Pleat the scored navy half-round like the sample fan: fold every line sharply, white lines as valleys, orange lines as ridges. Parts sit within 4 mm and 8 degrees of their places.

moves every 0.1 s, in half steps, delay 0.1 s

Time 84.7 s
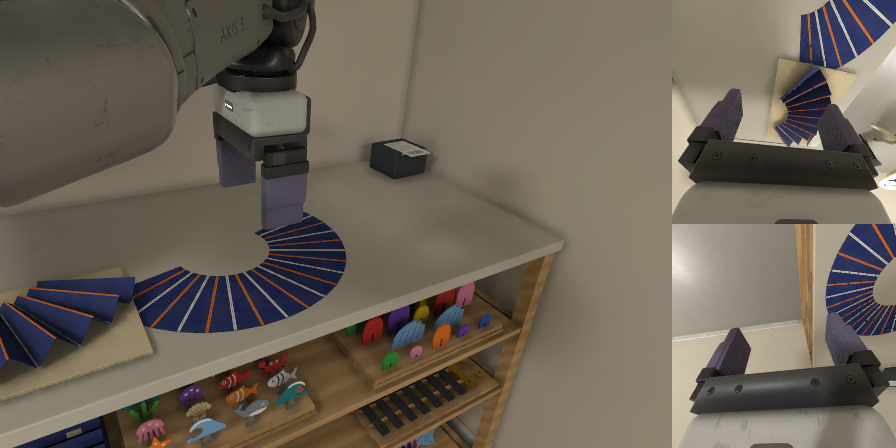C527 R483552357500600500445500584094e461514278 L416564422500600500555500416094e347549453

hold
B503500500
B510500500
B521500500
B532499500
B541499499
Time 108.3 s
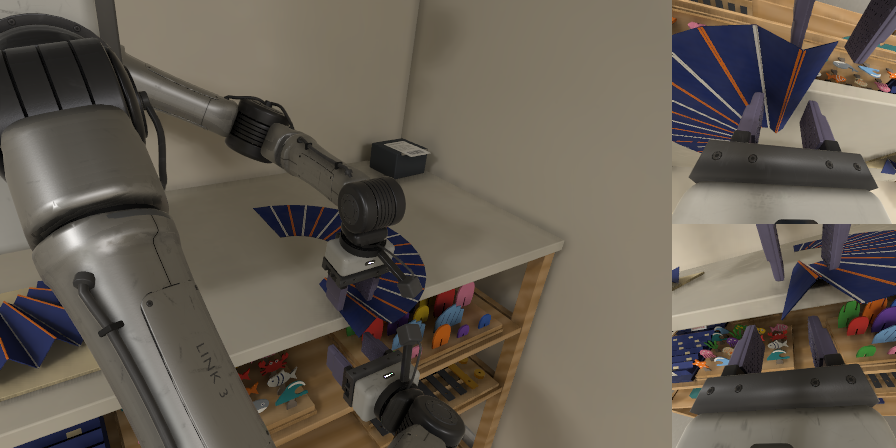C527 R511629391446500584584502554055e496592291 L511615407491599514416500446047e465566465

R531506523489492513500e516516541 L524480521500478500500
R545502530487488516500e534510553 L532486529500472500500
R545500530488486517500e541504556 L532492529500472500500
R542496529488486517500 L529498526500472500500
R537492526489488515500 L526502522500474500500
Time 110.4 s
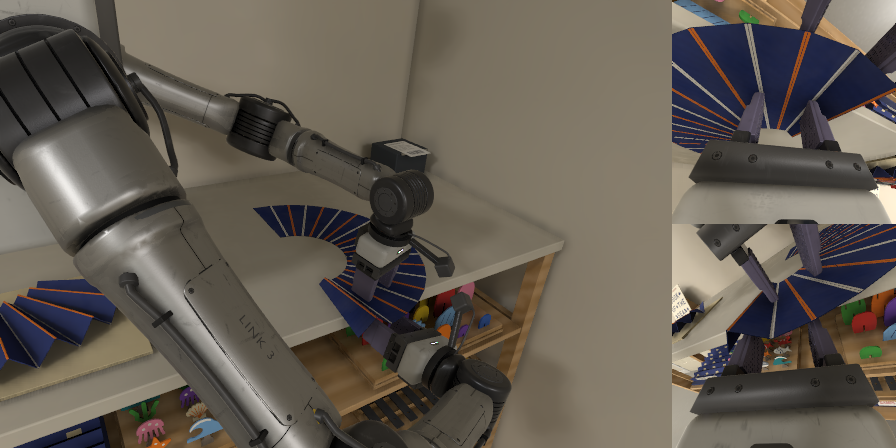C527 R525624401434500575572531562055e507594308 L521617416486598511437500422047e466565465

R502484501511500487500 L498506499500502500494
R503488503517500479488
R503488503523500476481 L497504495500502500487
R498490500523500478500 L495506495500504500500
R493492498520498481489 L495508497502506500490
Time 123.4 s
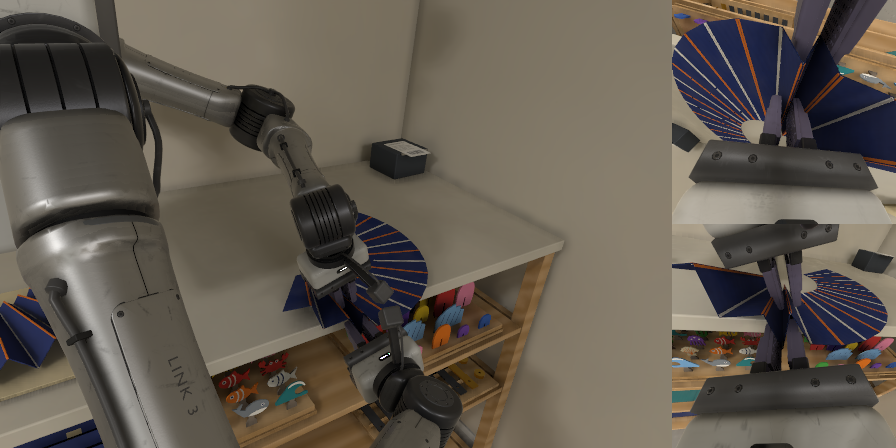C527 R514619393456501590585468542011e490594287 L509615405522593530417534455011e467561466

R491500498 L498502500498498500510
R493500498499502504500 L500502502492498510508
R498500499498502509500 L502504501489498521500
R502500500496500509500 L505504503488498528500
R502500501496500509500 L505504503486498528511
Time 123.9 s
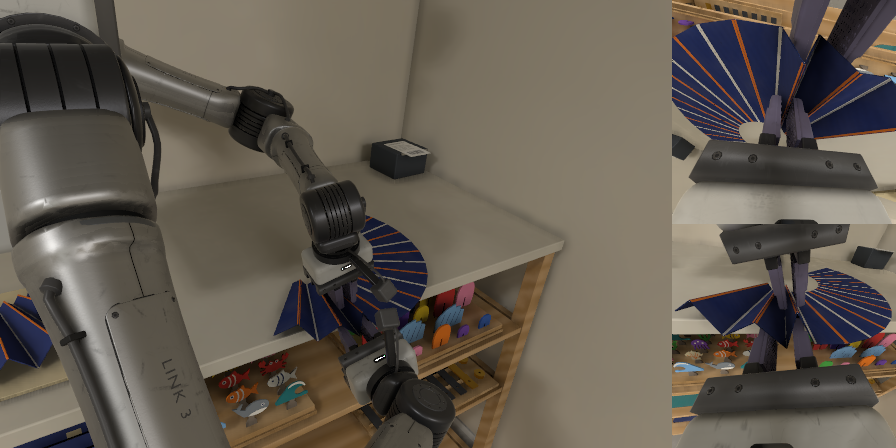C527 R512620393458500591587472541022e489593286 L509615405512596525414523454015e467561467

R502504501496500509500 L504504501486500528500
R500510502496500509500 L505502503488500526508
R500512500492500516500 L507498504491496515500
R500510500488500526505 L510492508497490505509
R500508500488500526500 L510490508500490500500
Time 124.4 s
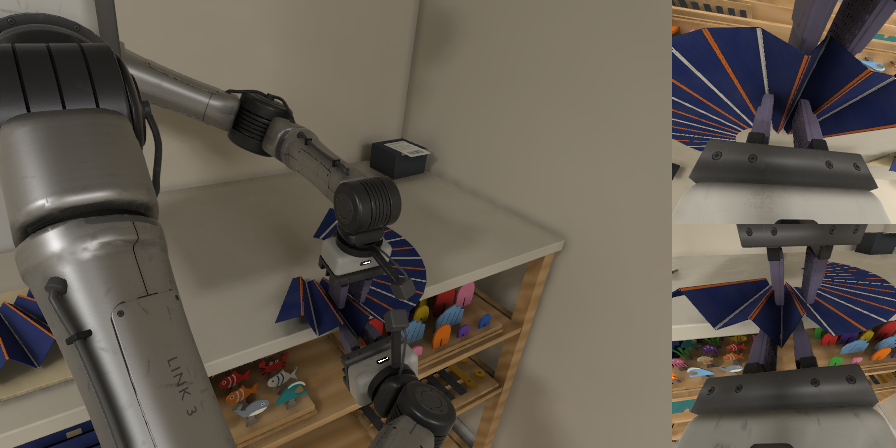C527 R513621393458500591590486542022e490593287 L510616406492599515413500451031e467563466

R500510500490500519515 L510486506500494500505
R500522500495500512500 L505486503500496500500
R502534501498498507524 L505486503502496500504
R513530511494490510500 L511488512502488500500
R528518520489482515517 L522488521500478500505e503488505
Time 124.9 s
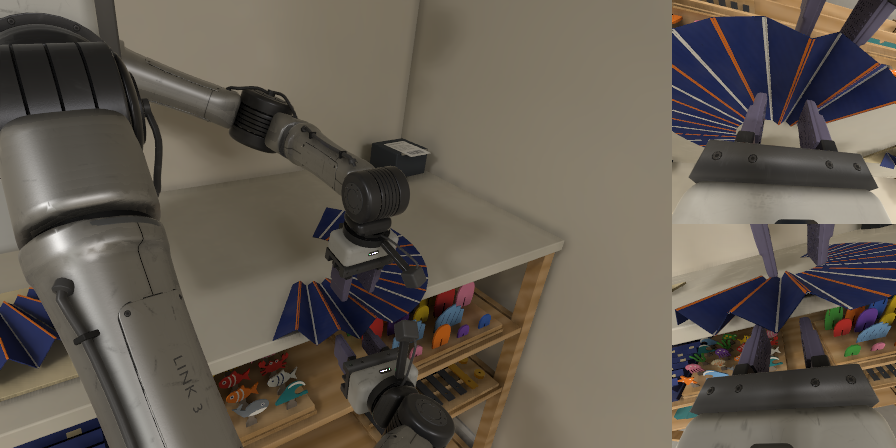C527 R513627393456500590590502544042e491595289 L512612408491598515416501445041e467561466

R539508523488478517500 L529492526500472500500
R539504523488476517500 L529496526500472500500
R534500522488476517500 L524502523500474500500
R530496521488478517500 L522506521500476500500
R520496514492488510500 L514504515500484500500
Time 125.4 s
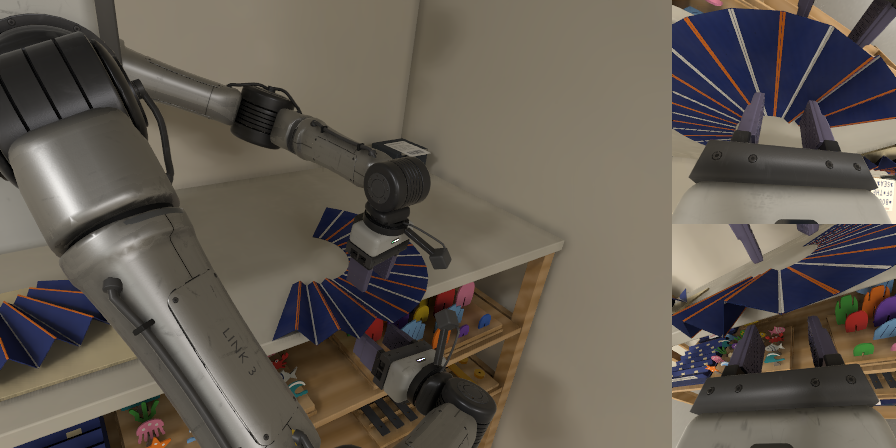C527 R523629399438500579577522560055e502596304 L519611414487598512433500426046e468560466

R507498504497496503500 L505500505
hold
hold
hold
hold
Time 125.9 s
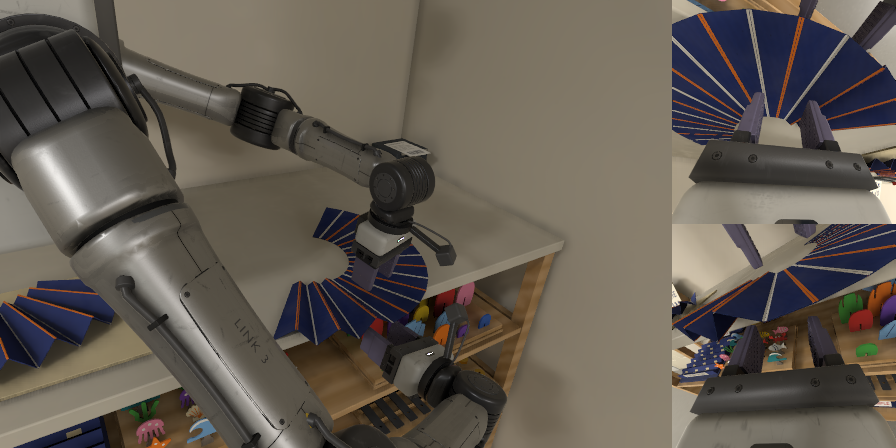C527 R524628400435500576574526563055e506595309 L521611415486598511436500423046e468560466

R504486501497500505500 L504520501
R506474500494502508497 L506538500
R506474500494502508500e512482489 L506540500
R502480500495500505500e510486491 L502530500
R500484502505500495497 L500516500500500498500
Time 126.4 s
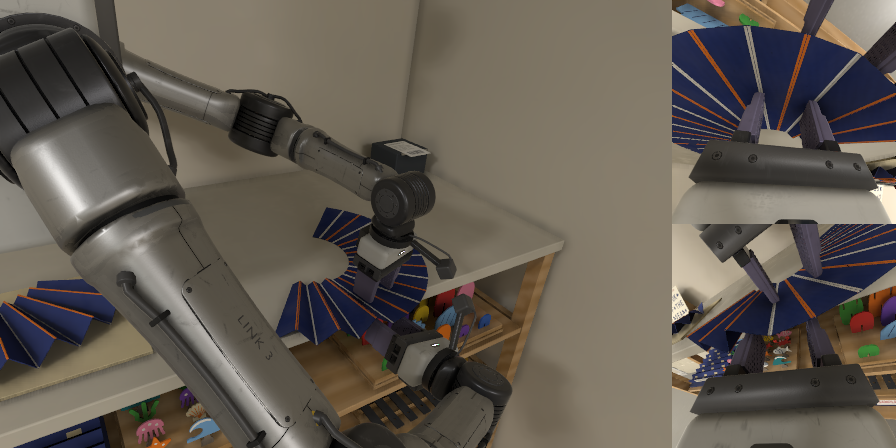C527 R526624401436500577573532561052e507593307 L522618416486598511436500423046e467563464

R501488504516500482489 L498504500500502498494
R503488503522500474500 L498502499
R502488501524498473491 L498504499500502500488
R500488500523498476500 L495506495500504502500
R496490499519500479492 L493508496502506500483
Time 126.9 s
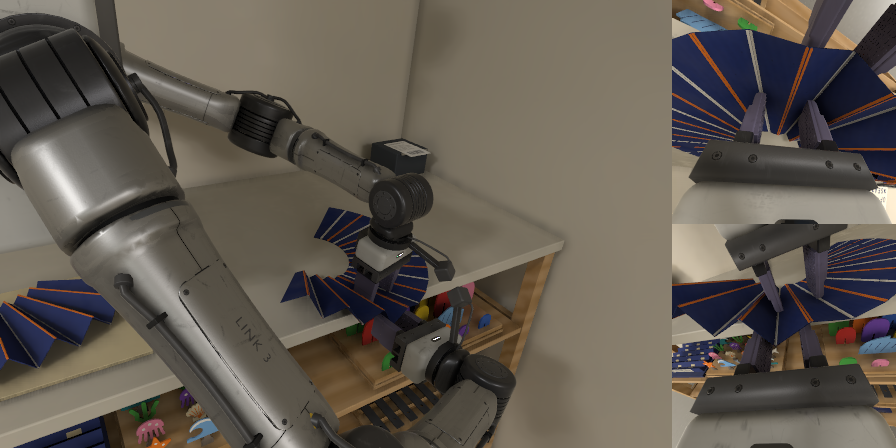C527 R526621401436500576576511564035e507593307 L522618415488599511435500424043e467563464

R493494498516500482500 L493504496510504491500
R493498496516500484492 L494502500516502484490
R493498496516498482500 L493502498520504481500
R493496498516498482490 L494502500520502481490
R495494497518498481490 L493500498520502481490
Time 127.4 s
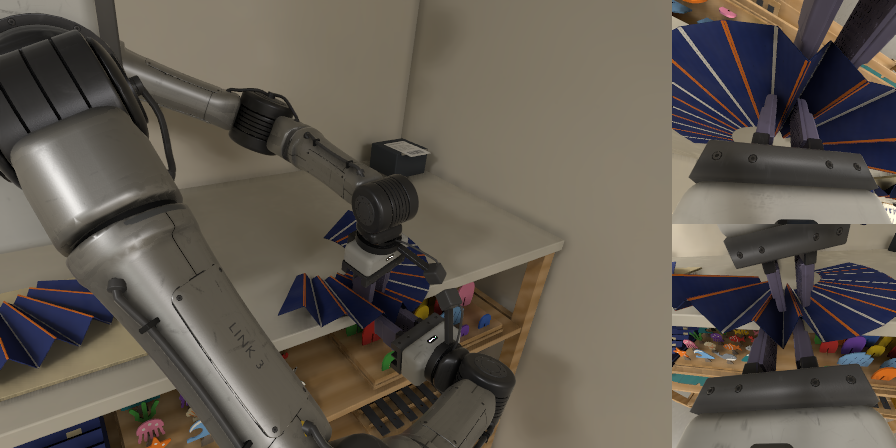C527 R526620401436500577576484563021e505595306 L520617412500598521430515430018e467562465

R493496498518500481490 L493498498522502480493
R493496496516500482491 L493496496520502481493e508486492
R493498496515502484492 L492496494518502481494
R495500495508504492493 L493496496511502487500
R495502495503504497493 L495498497
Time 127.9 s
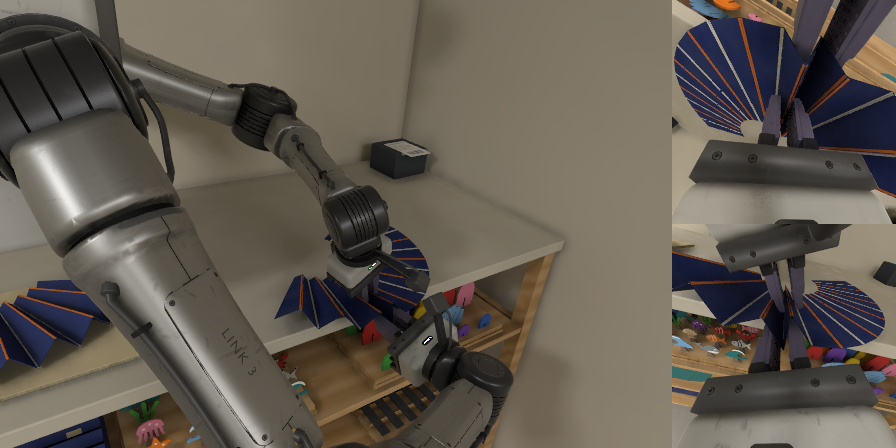C527 R525619400436500577571463559014e503596305 L517616411518591537432538437012e469559464

R495502495500504500493 L497500497500502500500
R495502495 L497498497500502500500
R495502495500504500500 L495498497500502498500
R495502495500504500500 L496500499500502498500
R495502495500504500500 L498500499
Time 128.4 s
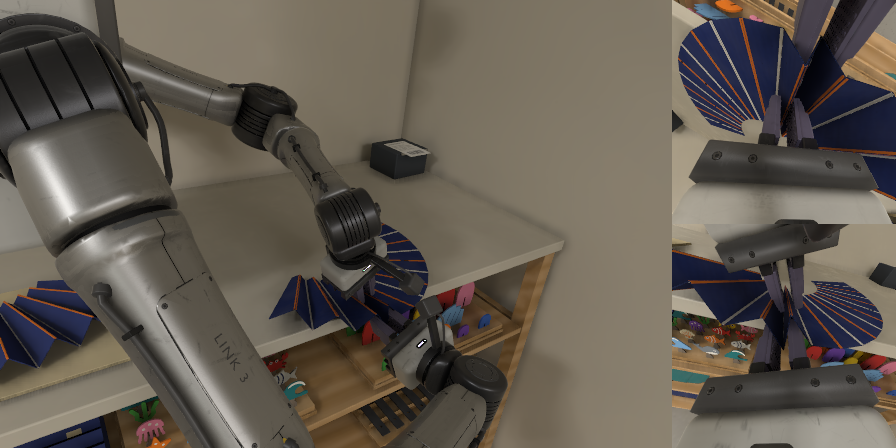C527 R523619399439500579573462557013e501596303 L516616410520591537431539440012e469559463

R495500495500504500500 L497498497500502500500
R495500495500504500500 L497498497500502500500
R495502495500504500500 L495500497498502500500
R493502496500504500500e497494486 L496500499498502499500
R493502496500504500500 L495498497500502498500
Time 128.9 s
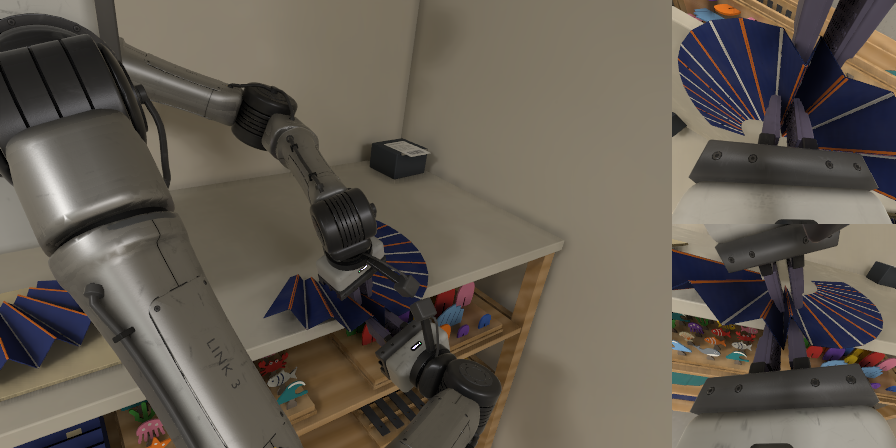C527 R522619398441500581575462555013e499596300 L515616409520591536429539442012e469559464

R494500493500504500500 L497498497500502498500
R495502495500506500500 L497500497500502500500
R493502496 L496500499500502500500
R493500496500504500500 L496498499500502498500
R493500496500506500500 L495498497498502499500
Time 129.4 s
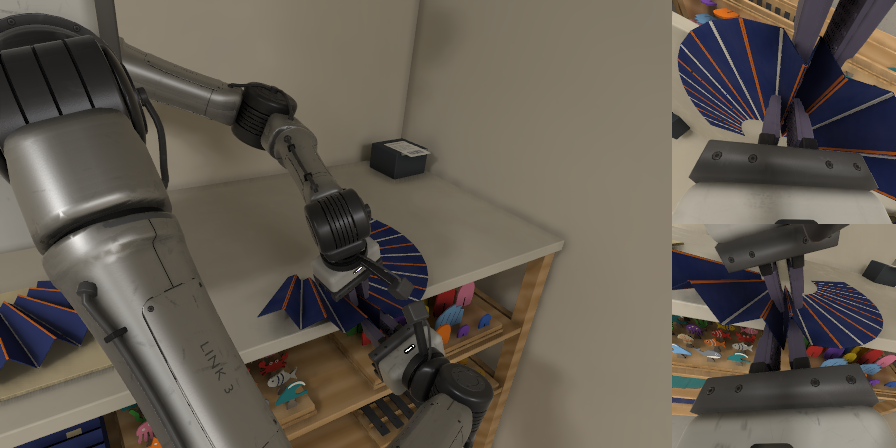C527 R520619397444500583577462552013e498595297 L513616408522591536426539445012e469559464

R493502496 L495500497498502500500
R493502496500504500500 L495500497500502500500
R493502496500506500500 L495498497500502498500
R493500496 L495498497500502498500
R495500495500504500500 L497498497498502499500
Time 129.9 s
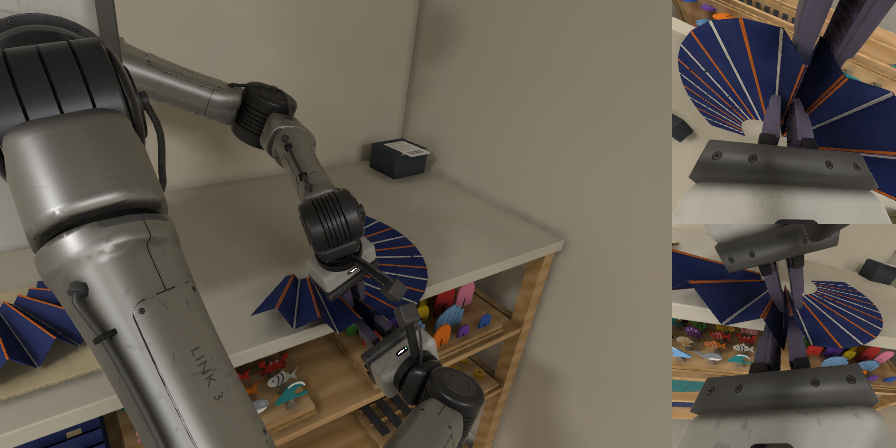C527 R518619396448500585579462548013e496595294 L512616407523591535424539448012e468559465

R495502495500506500500 L498500499498502500500
R493502496 L495500497500502500500
R493502496500504500500 L495498497500502498500
R493500496500504500500 L496498499500502498500
R493500496500504500500 L496498499500502498500
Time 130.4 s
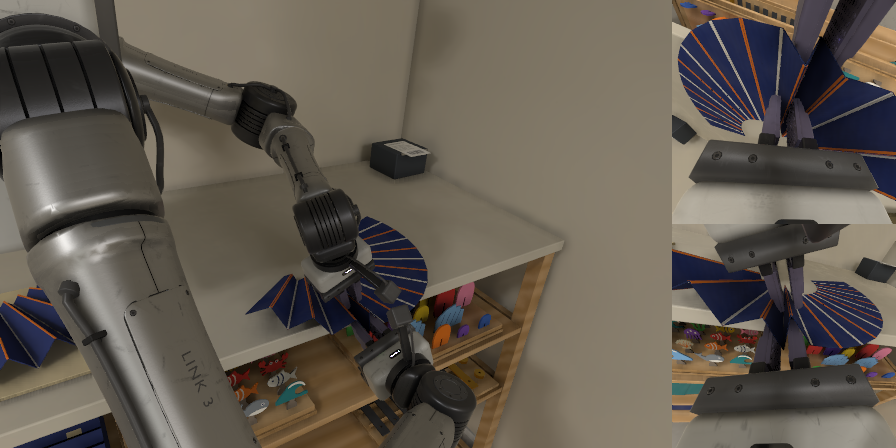C527 R516619395451500587581462546013e494594291 L511616406524591534422539451012e468559465

R493502496500504500500 L496500499500502498500
R493502496500504500500 L496500499498502500500
R493502496500504500500 L496498499498502500500
R495500495500504500500 L498498499500502498500
R495500495500504500500 L498498499500502498500
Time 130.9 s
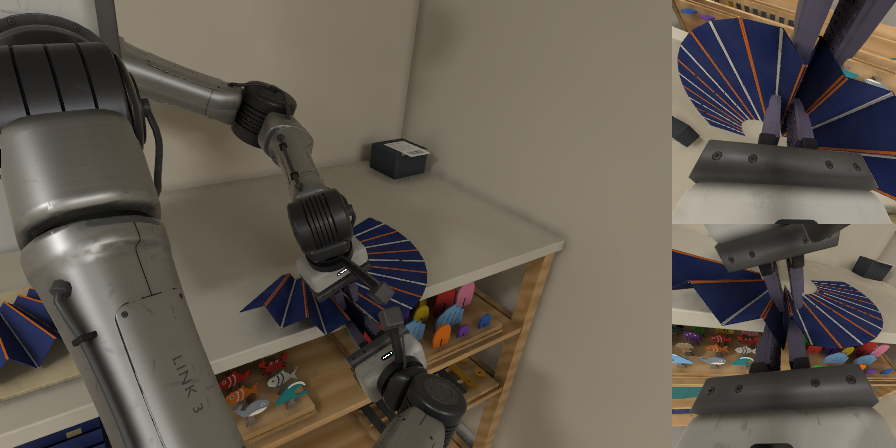C527 R514619394454500589582462543013e491594289 L509616406525591533420539454012e468559465

R495502495500504500500 L498500499
R495502497500504500500 L496500499500502498500
R493502498
R495500497500504500510 L496498499498502500500
R495500495500504500509
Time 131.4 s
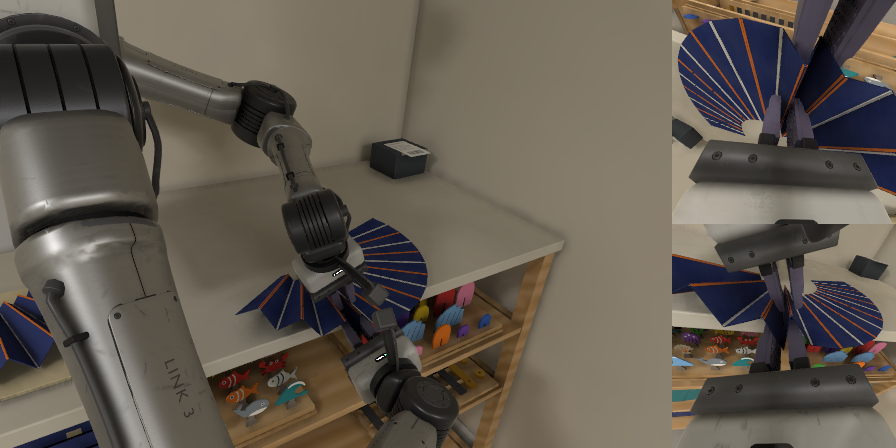C527 R513619393457500590584462540013e490594287 L508616405527591532419539456012e468559466

R495502497500504502500 L498500499498500500500
R498502499499502504500 L500500500493500512500
R502498500496500509500 L502502501488500526510
R504500499495500512500 L505502503485500532507
R502502500495500512500 L505504503485500532510
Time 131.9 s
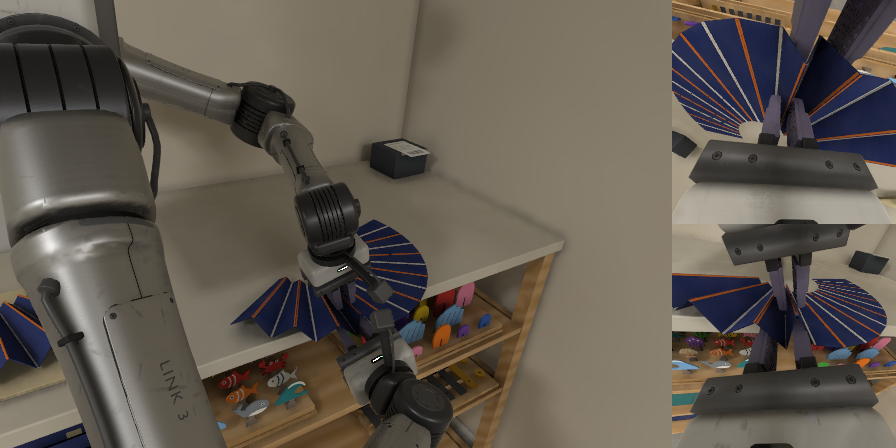C527 R512619393458500591586467539022e489594286 L508615405515595526415526455012e468559467

R500506500497500511500 L505504503485500532500
R500508502497500511505 L504502501487500530512e500502494
R502510501492500516500 L507498504492496518500
R502512501488500526515 L512492507497490505510
R500526500487500530500 L512484507500490500500
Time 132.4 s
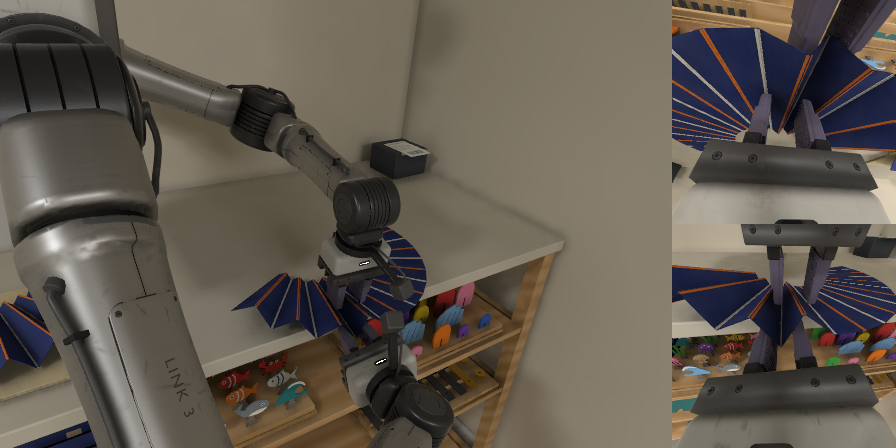C527 R513621393459500591590482541024e489593286 L510615406492598515413500451036e467560466

R500538502486498528517 L511478510500490500505
R513532511487490524500 L516480515500484500500
R530518519486482520510 L524486523500476500504
R539508523486476518500 L529492526500472500500
R537504524488476519500 L529496526500472500500
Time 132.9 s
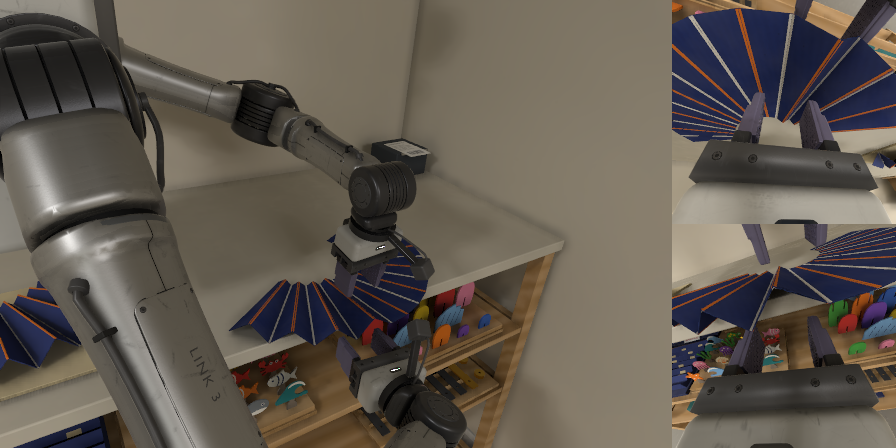C527 R517628395450501587586509550056e495595293 L515611411489599513422500438046e468559467

R535500524488476519500 L525502525500474500500
R532496523488478517500 L522506521500476500500
R522494513492486510500 L516504515500484500500
R507498504
hold
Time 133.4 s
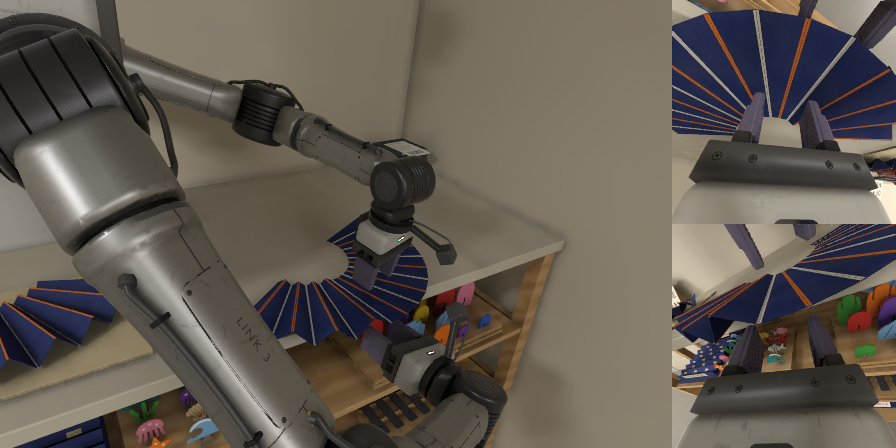C527 R525628401436500576574525562056e506595308 L521611416487598511436500423046e468559467

hold
R500500500
hold
hold
R500498498
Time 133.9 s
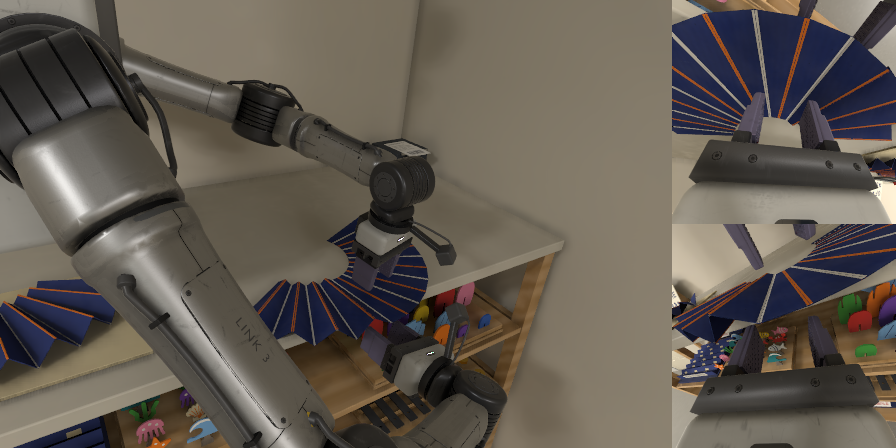C527 R525628400435500576574525562056e506595308 L521611416487598511436500423046e468559467

hold
hold
hold
R502490500497502503500 L501520498
R501478498494502508497 L505538495502502500500
R501476496494502508500 L503538495
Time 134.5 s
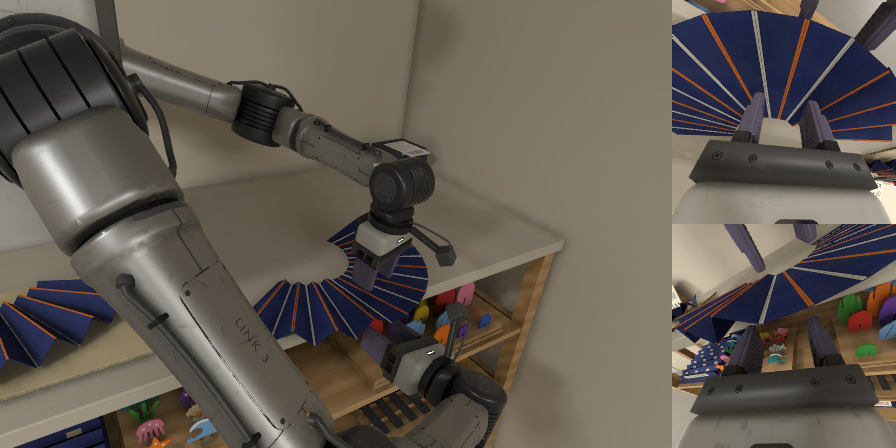C527 R525627400436500577574527562056e506595307 L521613416487598511436500423046e468560466

R501480498 L501526498
R503482503507500494500 L500516502
R503486505516500482489 L500506500500500500495
R503488503520500474500 L498502499500502500500
R500488502522500474488 L497504497500504500488
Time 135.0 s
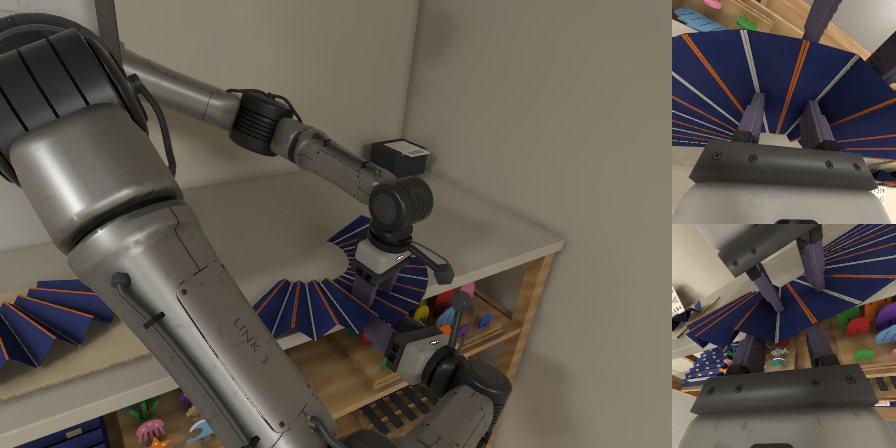C527 R525622400437500577575523562046e506593305 L521619415487598512435500424045e467562464

R498490500523500476500 L495506495500504500500
R496490499521498478491 L493508496501504498483
R493494498516498482500 L493504498508504492500e501492506
R493498496514500482492 L494502500516502484490
R493498498514500482500 L493500498520502481500
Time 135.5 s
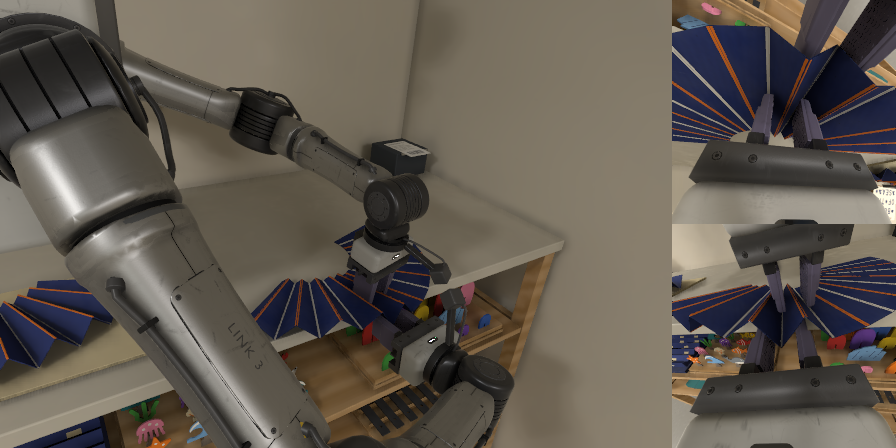C527 R526620400437500577577495563028e505595305 L520617413491599513431503428027e468561465

R493494498516498482490 L494500500520502481490
R495494497518498481490 L493498498520504481490
R495496497518500481490 L495498497519502479493
R495498495516500482491 L492496494519502479493
R493498496515502484492 L490496494518502481493
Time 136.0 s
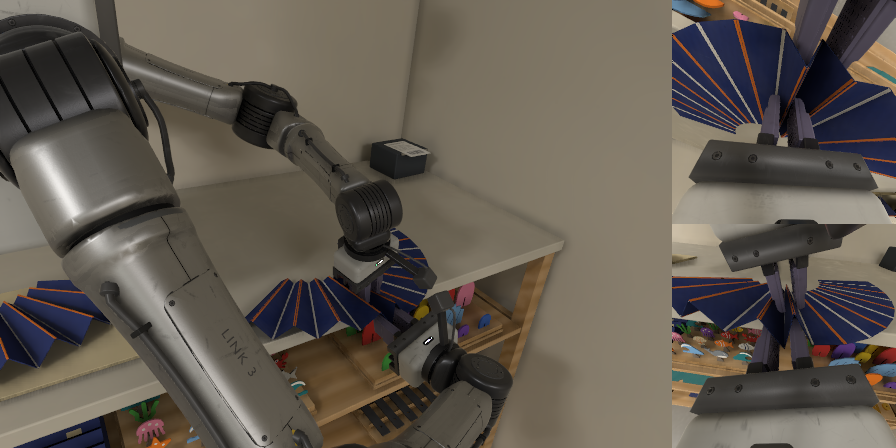C527 R525619400437500577575474561017e503596305 L518616411508596528430525433014e469558464

R495500495508502490493 L492496494510502489500
R495502495503504497493 L495498497503502497500
R497502497500504500493 L498498499500504500500
R495502497500504500493 L495500497
R495502495500504500500 L495500497500502498500
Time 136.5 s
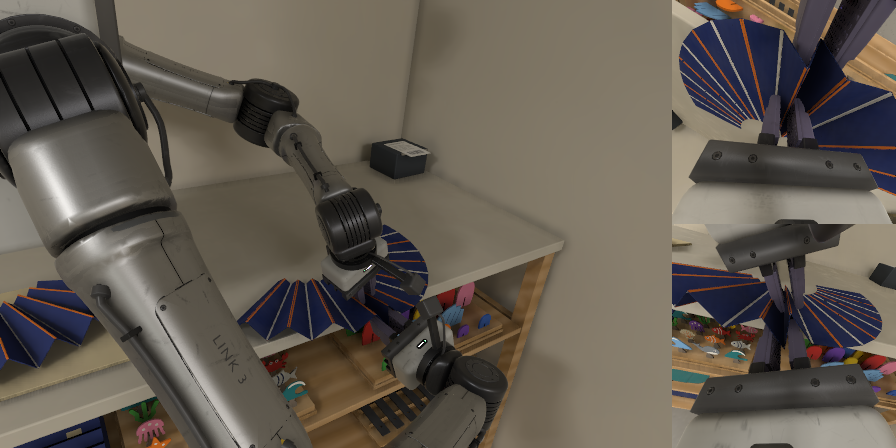C527 R523619399438500579573462557013e501597303 L516616410519591537431540439013e470557463

R495502495500504500500 L495500497500502500500
R495502497500504500500 L497498497498502500500
R495500497500504500500 L495498497498502500500
R495500495500504500500 L495498497498504500500
R495502495500504500500 L495500497
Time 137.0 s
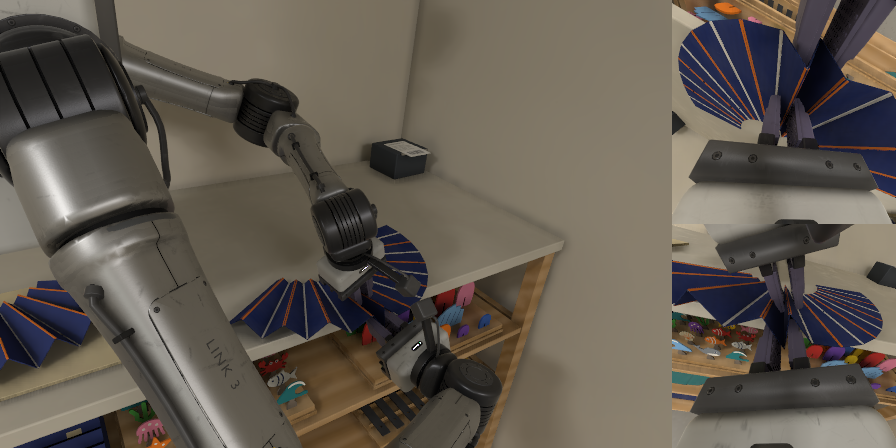C527 R522619398441500580575462555013e499596300 L515616409520591537429540441013e469557463

R495502495500504500500 L495500497500502498500
R495500495500506500500 L495498497500502498500
R495500495 L495498497498504500500
R495502495500504500500 L495498497
R495502495500504500500 L495498497500502498500
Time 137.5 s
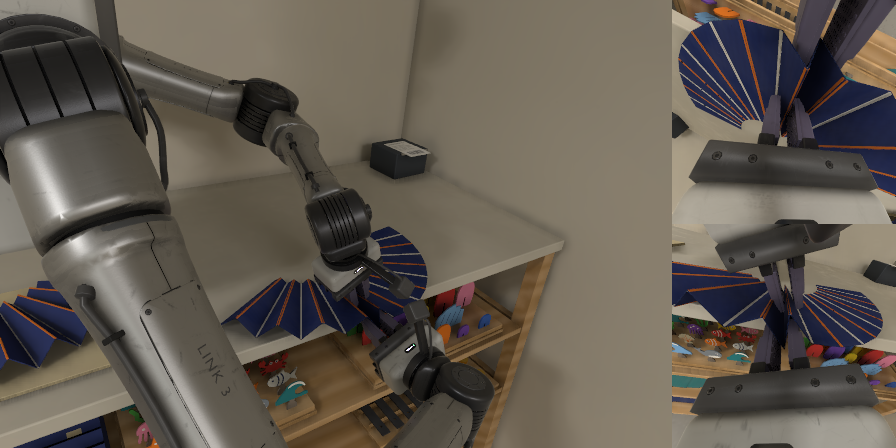C527 R520619397443500582576463553012e497596297 L514616408522591536427539444013e469557464

R495502495500506500500 L495498497500504498500
R495502495500506500500 L495500497
R495502495500504500500 L495498497498502500500
R495500495500504500500 L495498497498502500500
R495500495502506500500 L495498497500504498500
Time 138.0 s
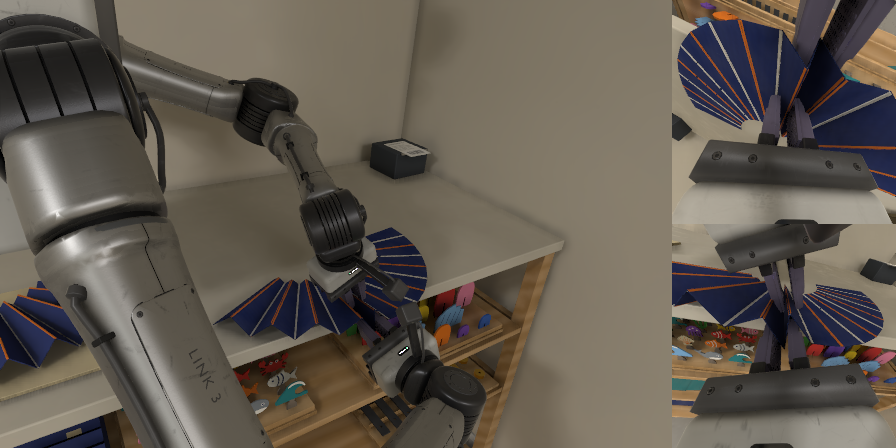C527 R518619396447500585578463550012e495596295 L512616407523591535425539447013e469557464

R495502495502506500500 L495500497500504498500
R495502495 L495500497
R495500495500504500500 L495498497498502500500
R495500495500506500500e495494487 L495498497498504500500
R493502496 L495500497
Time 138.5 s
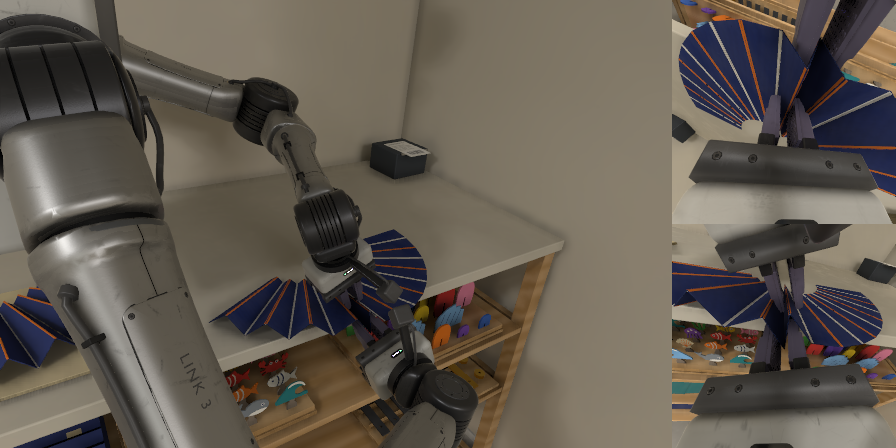C527 R517619395450500586580462547012e493596292 L511616406524591534423540450013e469557465

R493502496500504500500 L495500497498502499500
R493500498500504500500 L496498499500502498500
R493500498500504500500 L496498499500502500500
R495502497500504500500 L495498497500502500500
R495502495500504500500 L495500497498502500500
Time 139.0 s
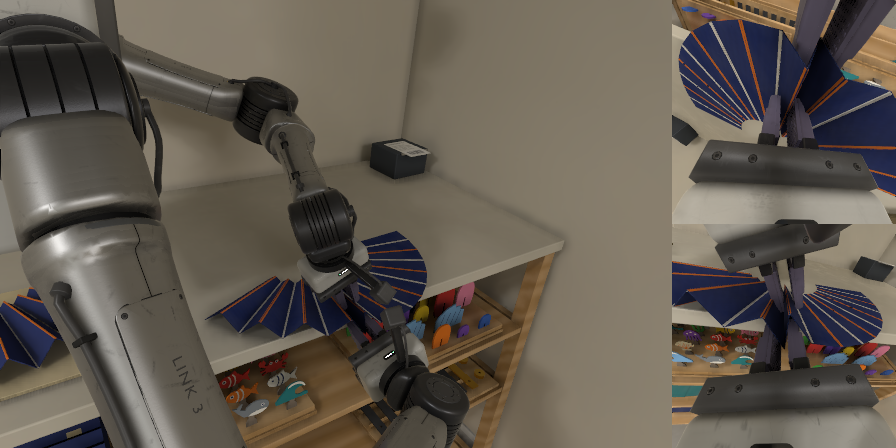C527 R515619394453500588582462544012e491595289 L510616406525591533421539452013e469557465

R493502496500506500500 L495500497498504500500
R493500498 L496498499
R495500497502504500500 L496498499500502498500
R495500497 L498498499
R495502497500504500500 L498498499498502499500
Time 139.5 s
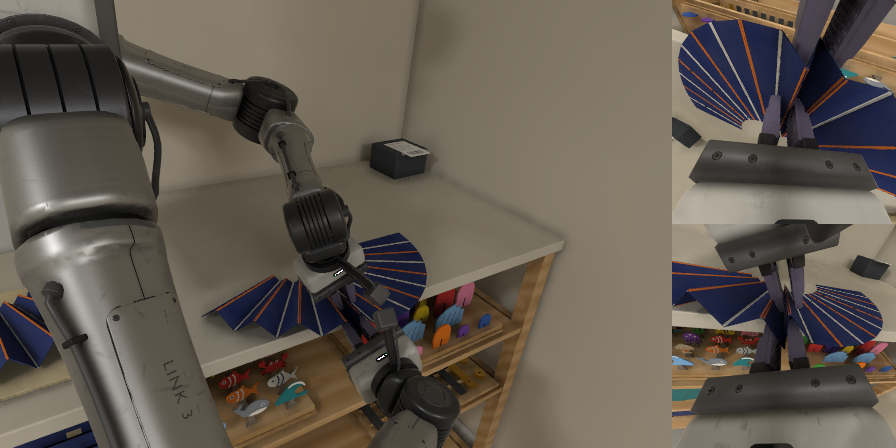C527 R513619393456500590583462541012e489595287 L508616405527591532420539455013e469557465

R495500497500504500510 L496498499
R495502497 L496500499498502500500e501492504
R495502497500504502500 L498500499
R498500499500504506500 L500500500493500512500
R500498500496502509500 L502502500488500526510
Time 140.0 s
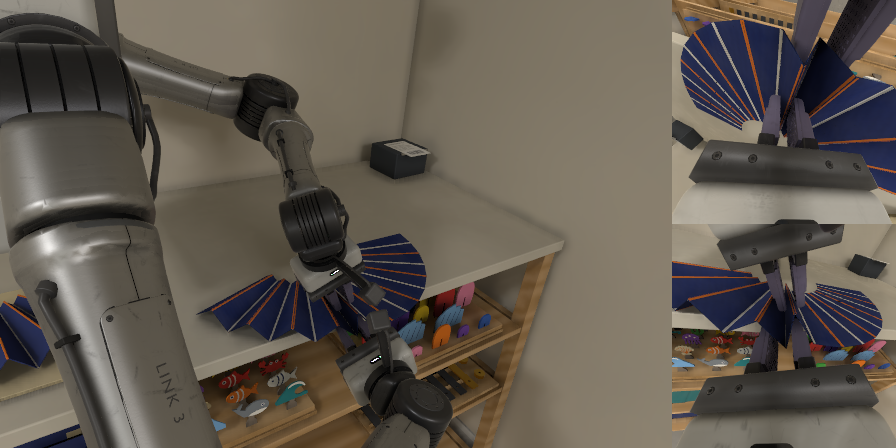C527 R512620392459500591584463538022e487594286 L508615405527591531419539457013e469556466

R502500501495500512500 L505502503485500532506
R504502501495500512497 L507502502485500532509
R502506501496500509509 L505504503485500532500
R500508500496500509510 L504504501487500530519
R500510500492500518505 L507498504492496518500
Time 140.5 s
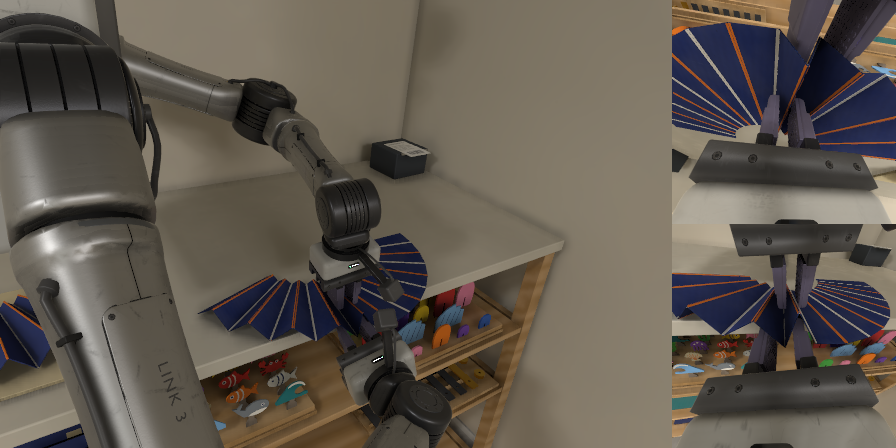C527 R512620393460500591588472539022e488594286 L509616405504598520412513454015e468558467

R500512500488500528511 L512492507498490507514
R500526500487500530500 L513484509500490500500
R500538502486498528513 L513478509500490500504
R515532511487490524500 L516480515500484500500
R532518519489480521516 L524486523500476500505
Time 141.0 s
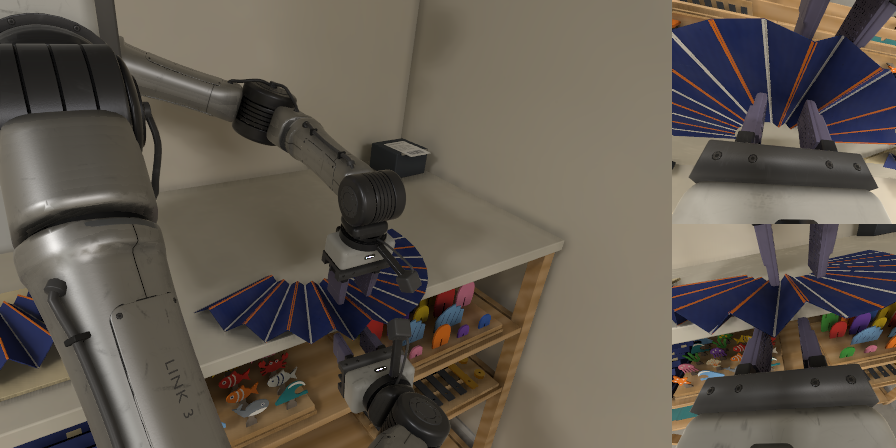C527 R512626393459500591591498541039e489595288 L512613407491599515415500447041e468557466

R539508525488476519500 L529492526500472500500
R540504527488476517500 L529496526500472500500
R537500524488476517500 L527502524500472500500
R534496520488476517500 L524506523501474498500
R522496513492486510500 L516504513501484498500
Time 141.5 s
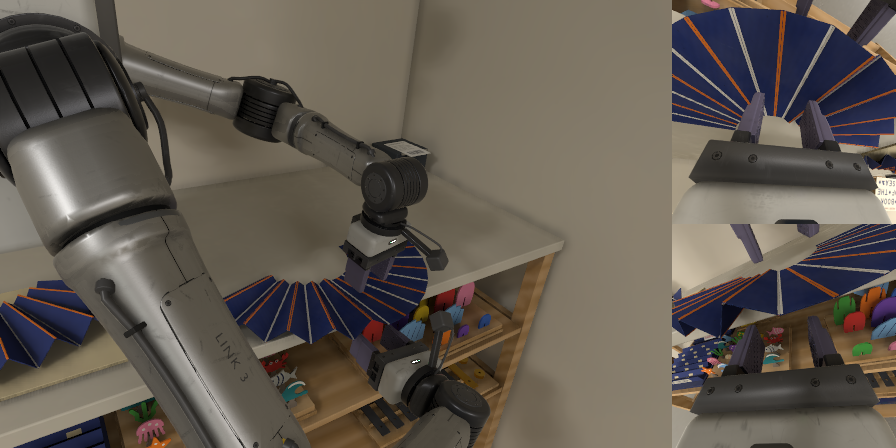C527 R522629399441500581579519558055e502596303 L519611414487598512431500428046e468557467

R507498504 L505500503500494500500
hold
R498500499500500500500 L498502499
hold
hold
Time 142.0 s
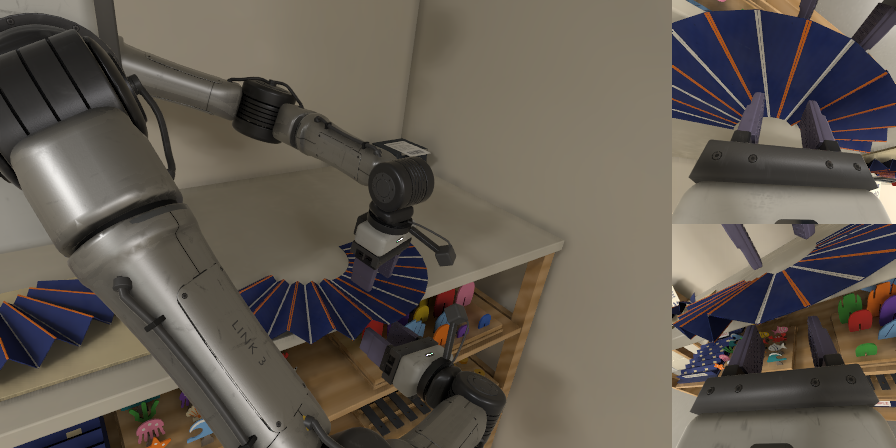C527 R524628400436500577574525562055e505596308 L520611415487598511436500423046e468557467

R500500502
hold
hold
hold
R497488497497504505500 L501518498500504500500
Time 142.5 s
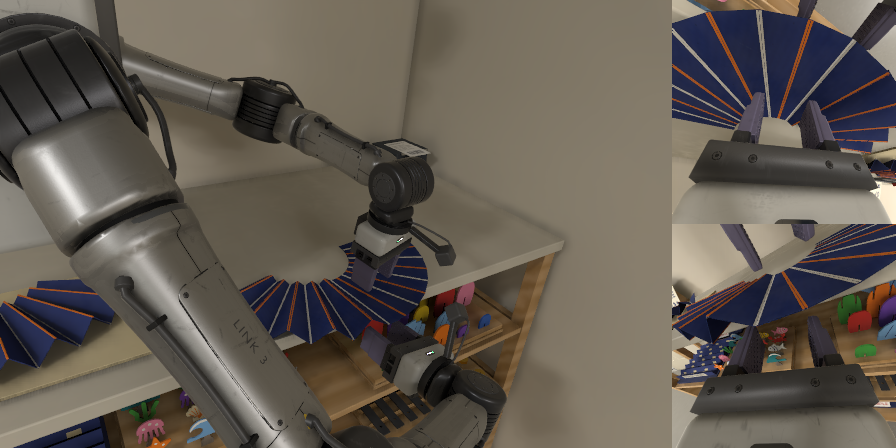C527 R525628401436500576574525562055e505596309 L521611415487599511436500423046e468557467

R496476493494506508497 L500536494500508500500
R496474493492504508500 L500538494
R499480496e509484485 L501528498
R502484501506500492500 L500516502
R505486503516500482500 L500506502500500500494
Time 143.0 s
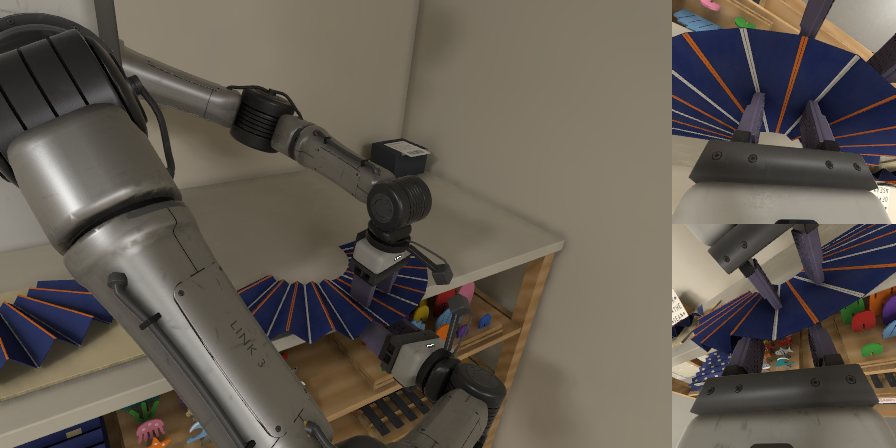C527 R524623400438500578575531559052e506593304 L521619414487599512434500425046e468561464

R502488501521500476489 L498502499500502500500
R500490502522500474481 L495504497500504500488
R498490500522500474500 L495504497500504500500
R496490499519500477491 L493506498502504500484e502494501
R495494497516498482500 L493504498508504492500
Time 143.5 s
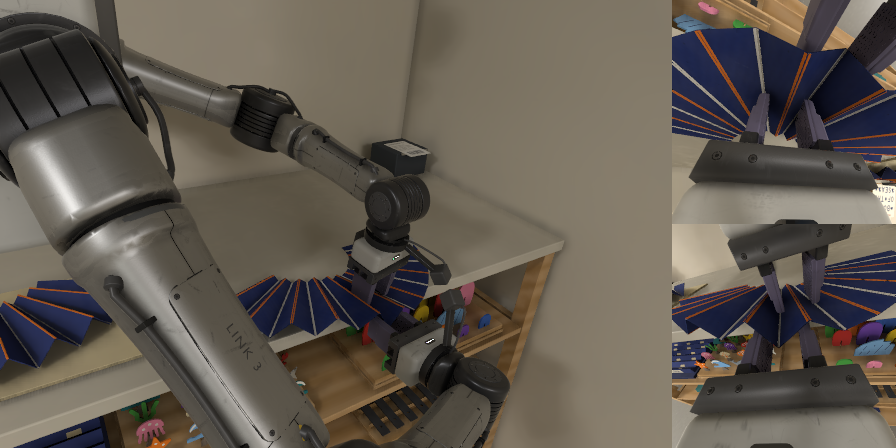C527 R525621400438500579579502562032e504594304 L520618413488599511431500428033e468561465

R493498496515498484492 L495502497516502484490
R493498498514500482500 L493500496520502481490
R493496498516500480490 L496500499519502479490
R496494499516498480490 L495498497519502479491
R493494498516498480490 L493498498519502479493
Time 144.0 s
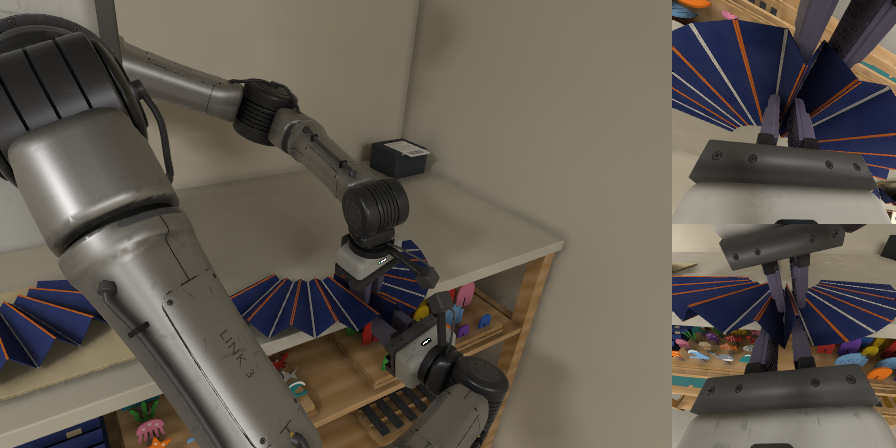C527 R524620400438500579577479560019e503595303 L518616411504597524428520433014e469557465

R493498496516500482491 L493496496519502479493
R493500496515502484492 L490496494518502481493
R493500496508502492493 L493496496510502489500
R495500497503502497493 L495498497503502497500
R497502497502504500493 L498498499500502498500
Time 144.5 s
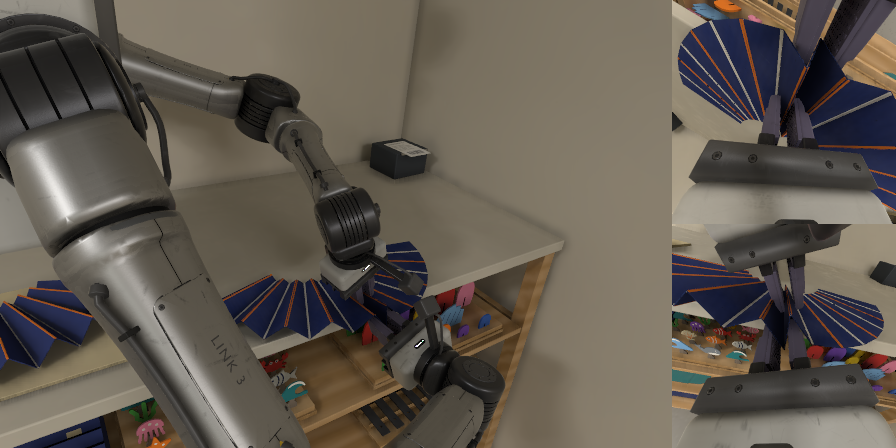C527 R522619399439500579573463557013e501596302 L516615409519591537431539440013e470555463

R497502497 L497500497498502500500
R495502495500504500500 L497500497498502500500
R495500495500504500500 L497498497498502499500
R495500497500504500500 L495498497500502498500
R495502497500504500500 L495500497500502500500
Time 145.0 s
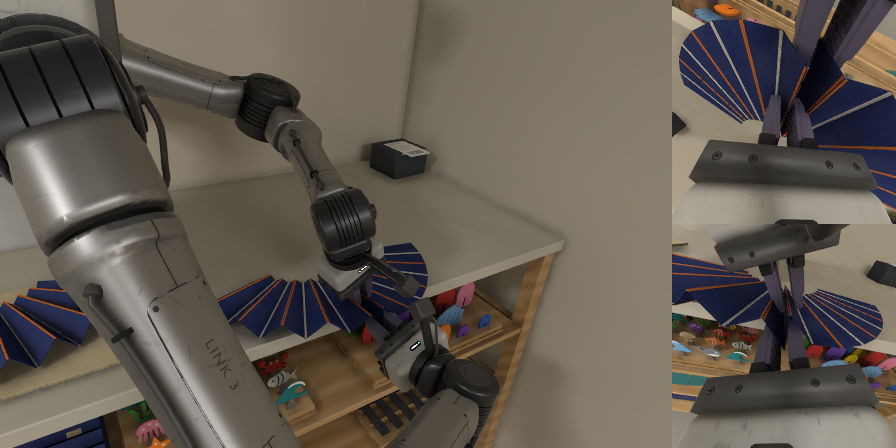C527 R521619398441500581575463555012e499596300 L515615409521591536429539442012e470555463

R495502497500504500500 L495500497498502500500
R495500495500504500500 L497498497498502500500
R495500495500504500500 L497498497498502499500
R495502495500504500500 L495500497500502498500
R493502498502504500500 L495500497500502498500
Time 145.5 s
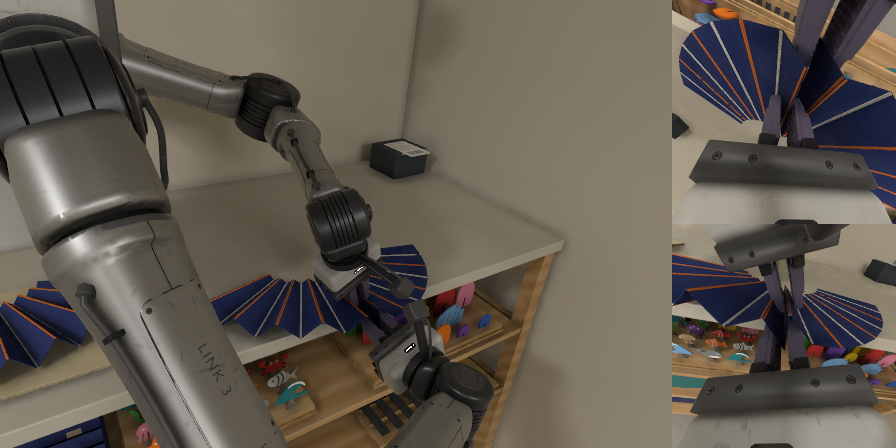C527 R520619397444500583577463552012e497596297 L514615408522591536427539444012e470555464

R493500498502506500500 L495498497500504500500
R495500495 L497498497
R495502495500504500500 L497500497498502500500
R495500497500504500500 L495500497498502499500
R493500498500504500500 L495498497498502499500
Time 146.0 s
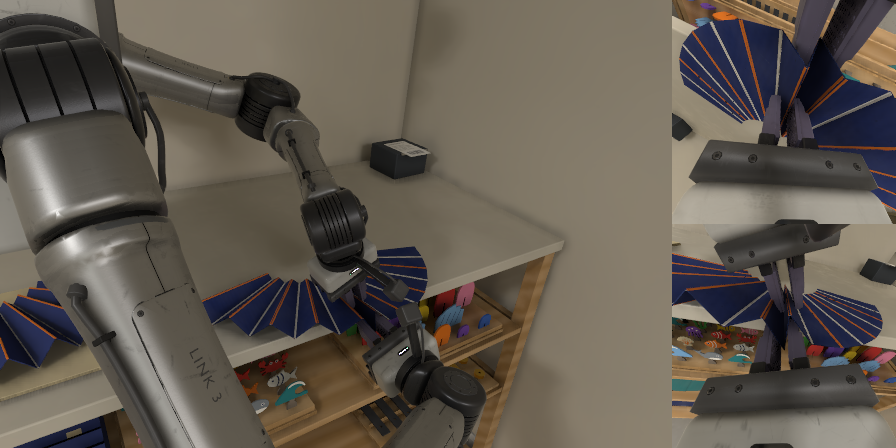C527 R518619396447500585579463549012e495596295 L512616407523591535425539447012e470555464

R493500496500506500500 L495498497498504500500
R493502496 L495500497
R493502496502504500500 L495500497500502498500
R495500497502504500500 L495498497500502498500
R495500495500504500500 L497498497498502499500
